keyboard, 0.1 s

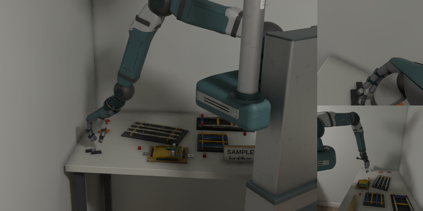R -233 704 1475, -2 100 -2, -89 -1 45, 16, tips 15 31 125, 21 62 126, 4 63 126. Camera 768, 0 36 93, 100 0 0

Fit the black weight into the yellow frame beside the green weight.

> f1
